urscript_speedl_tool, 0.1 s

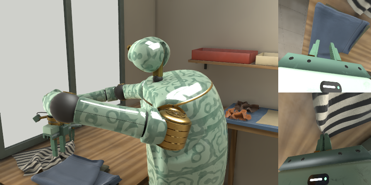R -375 650 1520, -1 100 0, -97 -1 -23, 2. L -322 517 1084, 0 100 0, 45 0 89, 33. Base. Camera 685, 0 25 97, 100 1 0

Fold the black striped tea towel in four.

speedl(in_tool([-0.061, -0.119, -0.042, 0.00, 0.03, 0.45]), a=5) # right
rq_move(255) # right
speedl(in_tool([0.000, 0.000, 0.000, 0.00, 0.00, 0.00]), a=5) # left
rq_move(178) # left
set_base([0.000, 0.000, 0.00])
